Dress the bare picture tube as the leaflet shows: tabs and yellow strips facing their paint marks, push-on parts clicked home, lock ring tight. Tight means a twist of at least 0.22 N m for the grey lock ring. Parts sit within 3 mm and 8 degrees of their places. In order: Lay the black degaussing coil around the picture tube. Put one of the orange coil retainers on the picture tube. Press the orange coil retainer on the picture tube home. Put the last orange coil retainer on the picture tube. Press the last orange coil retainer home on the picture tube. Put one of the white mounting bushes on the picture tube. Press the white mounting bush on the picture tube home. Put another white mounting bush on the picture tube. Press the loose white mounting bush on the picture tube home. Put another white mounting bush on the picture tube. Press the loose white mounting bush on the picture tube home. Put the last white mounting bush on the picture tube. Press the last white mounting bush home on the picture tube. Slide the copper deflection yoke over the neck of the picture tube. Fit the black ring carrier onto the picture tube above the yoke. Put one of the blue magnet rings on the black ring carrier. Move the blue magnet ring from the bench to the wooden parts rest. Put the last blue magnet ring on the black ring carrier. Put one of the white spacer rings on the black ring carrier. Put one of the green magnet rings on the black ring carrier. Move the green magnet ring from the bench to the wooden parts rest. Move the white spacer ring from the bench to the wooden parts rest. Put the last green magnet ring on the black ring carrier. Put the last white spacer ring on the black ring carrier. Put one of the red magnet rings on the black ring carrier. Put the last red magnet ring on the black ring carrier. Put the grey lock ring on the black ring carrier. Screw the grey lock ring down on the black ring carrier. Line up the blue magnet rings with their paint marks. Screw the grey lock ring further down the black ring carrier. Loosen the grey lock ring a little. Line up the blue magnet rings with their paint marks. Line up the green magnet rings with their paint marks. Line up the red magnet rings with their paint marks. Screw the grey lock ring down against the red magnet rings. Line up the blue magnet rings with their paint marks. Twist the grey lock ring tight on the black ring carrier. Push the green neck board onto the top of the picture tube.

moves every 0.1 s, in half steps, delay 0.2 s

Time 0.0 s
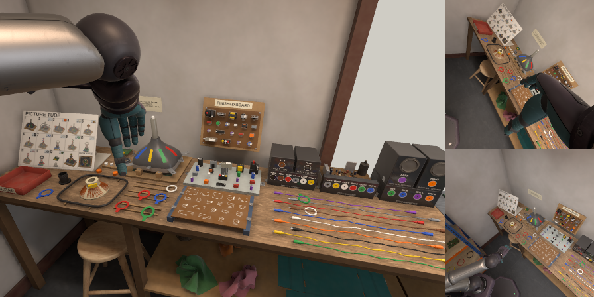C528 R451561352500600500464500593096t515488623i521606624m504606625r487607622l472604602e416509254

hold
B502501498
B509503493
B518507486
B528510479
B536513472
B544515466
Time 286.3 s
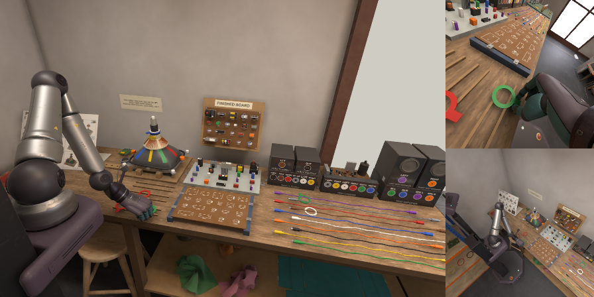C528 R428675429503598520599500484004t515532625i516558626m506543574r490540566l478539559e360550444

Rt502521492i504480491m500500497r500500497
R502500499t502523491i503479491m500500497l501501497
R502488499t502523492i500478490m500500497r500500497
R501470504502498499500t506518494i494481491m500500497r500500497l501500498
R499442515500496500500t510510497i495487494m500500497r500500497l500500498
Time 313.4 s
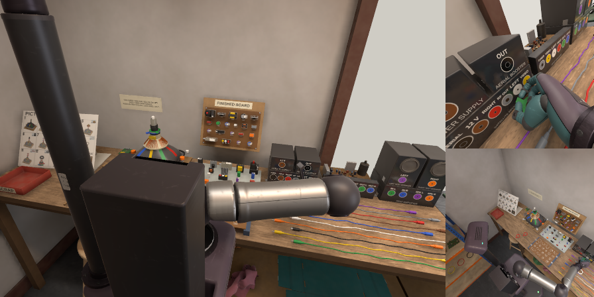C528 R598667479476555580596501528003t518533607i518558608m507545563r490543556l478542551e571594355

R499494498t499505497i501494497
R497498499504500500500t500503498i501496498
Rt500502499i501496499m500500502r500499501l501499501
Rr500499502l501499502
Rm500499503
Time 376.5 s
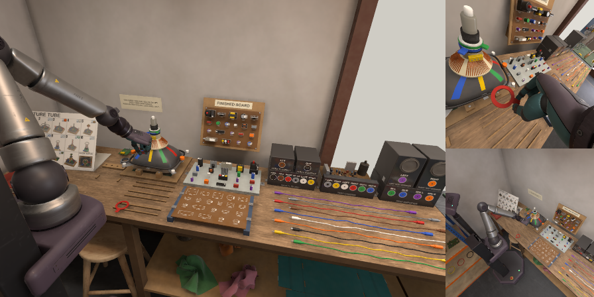C528 R417623481489598517588501547002t515534624i516557625m507545563r490542556l478542551e361516402

R523374605504434499500e608480491
R522386607504434500500t501511497i501489496r500501500e591494514
R521404610503432501500t501514496i502487495
R522422612503432501500t501516495i502484494
R522448607503432501500t502518494i503483493
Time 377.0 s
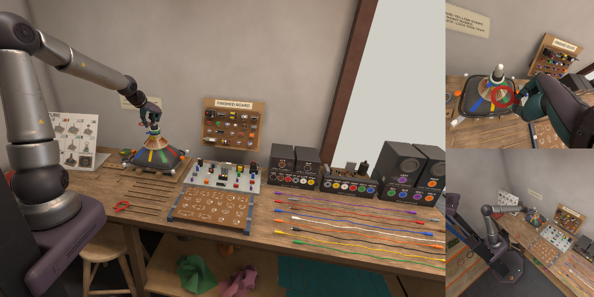C528 R422599502483598511559501581003t516533624i516557625m507545562r490543556l478542551e382511400

R522476601503436501500t502520493i503480492
R521506586503446501500t502522492i504479491
R517530573503458501500
R512534549503472501500
Rt502517494i503483493
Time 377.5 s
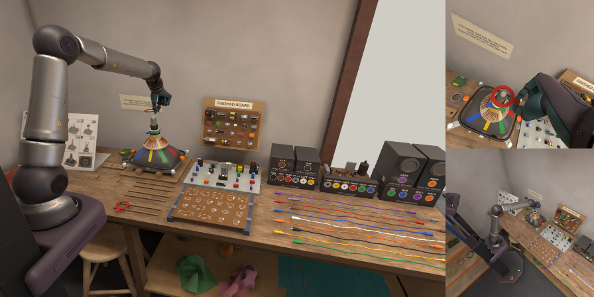C528 R426595522480598504522500598002t516534624i516557625m507545562r490543556l478542551e397518416

R504510509t502510497i502489496
Rt501509497i501491497
R499502498
hold
hold
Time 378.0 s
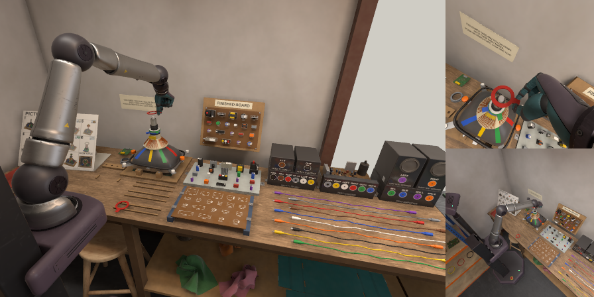C528 R427598525479598504515499599003t516534624i516558626m507545562r490543556l478542551e400521420

R499506498502500495500
R497518499505498490500
R496532500506498487500
R495542498505498490500
R497542497503498492500
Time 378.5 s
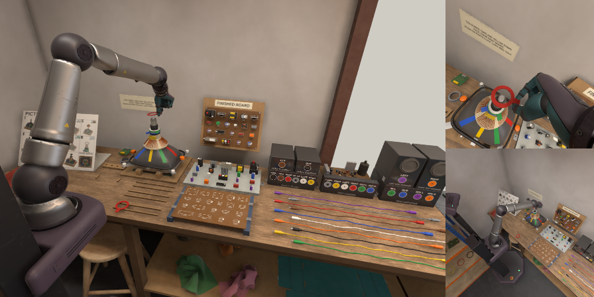C528 R427600525483598505514497599003t516534624i516558626m507545562r490543556l478542551e399521419

R499538496
R501534497
R501534497
R501532497
R501526497
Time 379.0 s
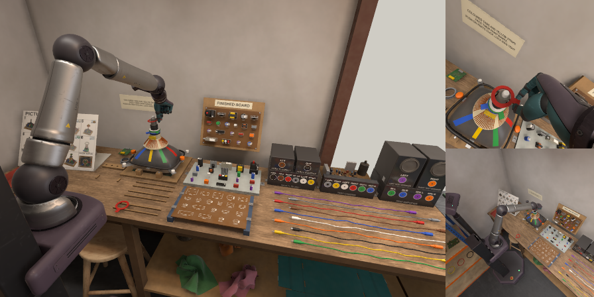C528 R426608525486599506513496599003t516534624i516558626m507545562r490543556l478542551e400522421

R499518498
R499510498
hold
hold
hold
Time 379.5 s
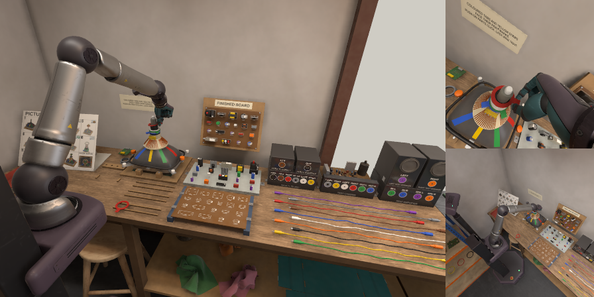C528 R426612526486599506513495599003t516534624i516558626m507545562r490543556l478542551e401523422

R502500495501502502500
R502500495503502501500
R504500494
R505502496501502502500
R505502496501502504500
R504504499500500506500
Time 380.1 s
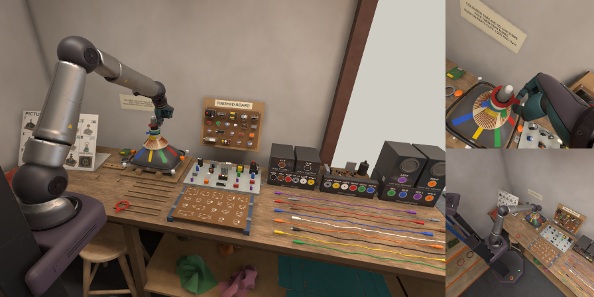C528 R427612525486599507514495599003t516534624i516558626m507545562r490543556l478542551e402523421

R503506497501500508500
R503506497501500508500
R503506497502500510500
R503508497502500512500
R502508499502500512500
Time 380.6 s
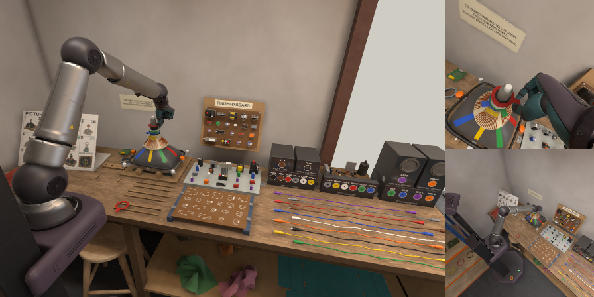C528 R427614525481598508515495599003t516534624i516558626m507545562r490543556l478542551e405524422

R502510499502500512500
R501510497502500510500
R501508497501500508500
hold
hold
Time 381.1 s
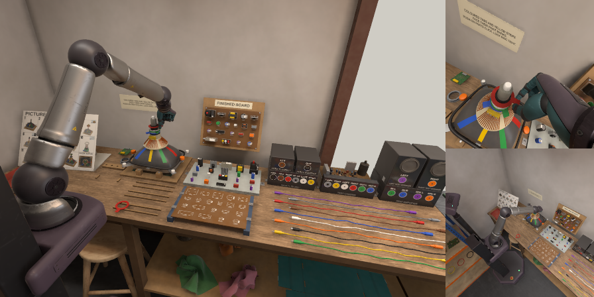C528 R427616525474596509516495599003t516534624i516558626m507545562r490543556l478542551e409525422

R499500498501500502500
hold
hold
hold
R501504497
R501510497
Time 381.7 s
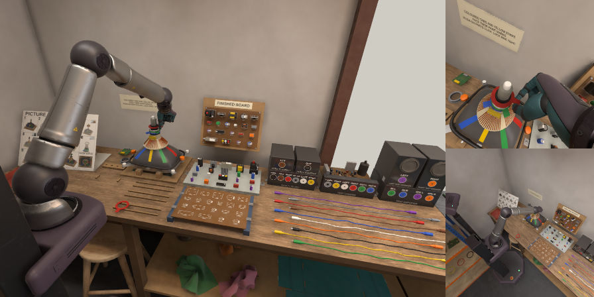C528 R427616525472596509515495599003t516534624i516558626m507545562r490543556l478542551e409525422

R501514497
R499514498
R499512498
R499508498
hold
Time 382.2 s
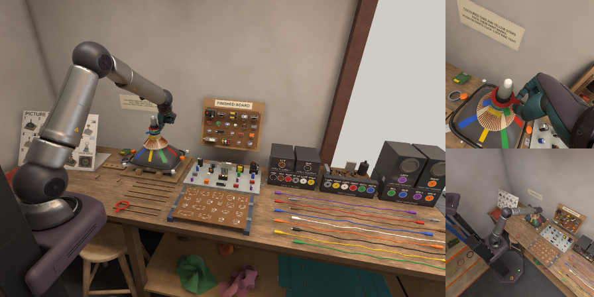C528 R427619525472596509516495599003t516534624i516558626m507545562r490543556l478542551e410526423

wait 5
R499498498
hold
hold
Rt500505499i501495499
R499500498t499500500i500499500
R499498498t500498500i500502500
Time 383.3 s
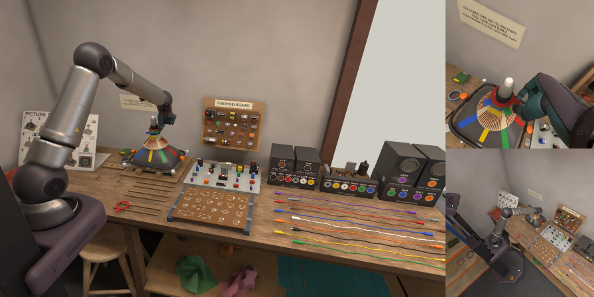C528 R427619525472596509515495599003t516533624i516558626m507545562r490543556l478542551e411526423

Rt500497500i499503500
R501492497
R503486497i500502500
R509476496t500501500i500503499m500499505r500498503l500498504
R516470492500502500500t500501500m500499504r500499503l500499503
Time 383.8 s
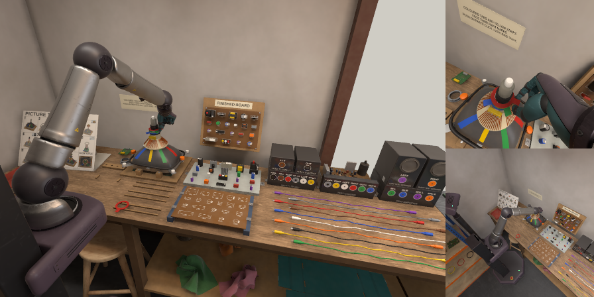C528 R427619525472596509516495599008t515530624i515561626m507545562r490543556l478542551e410526423

R515470473500508500500t500500501m500499507r500498506l501498506
R508476450499518498500t500496500i500504500m500500503r500499503l500499503
R498490422499530498500m500498505l500500503e459454443
R486504403501540497500m500499504r500500502l500500502e447448430
R476522383501550497500e446448420
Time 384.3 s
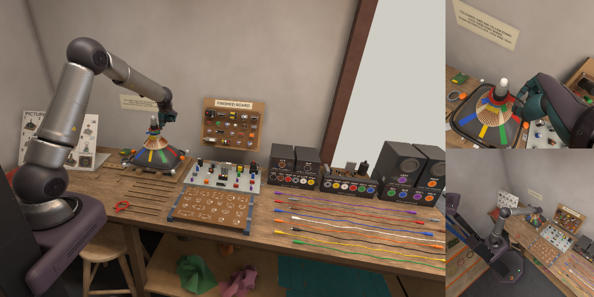C528 R429614519474596511523495597011t515528624i516566625m507544570r490541561l478540556e407521417

R469536370501556497500m500500502r500500502
R461552361501558497500m500501502r500500502l501500501
R455564356501560497500r500500502
R452574353499560498500
R448582353500562500500r500499501l500499501
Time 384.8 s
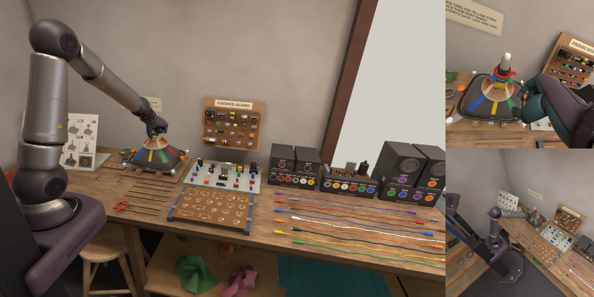C528 R422621496481596522557493582013t515527624i516567625m507543574r490541565l479540559e400512400

R445586356498564501500r500499501
R442590360496568501500
R441592364493572503500
R441594364491576504500
R443592370489578504500
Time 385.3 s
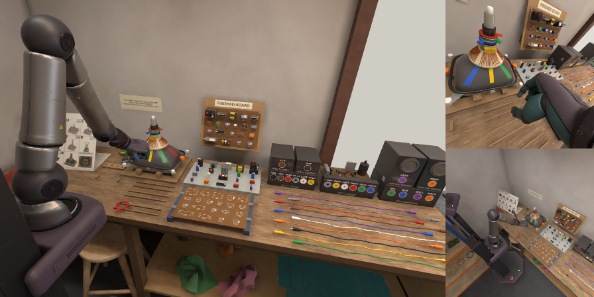C528 R411638468491596527587495549013t515527624i516567625m507544574r490540566l479539560e400512400

R445590375489580504500
R448584387489576504500
R454578398491568504500
R461566414493556503500
R467554431494542502500
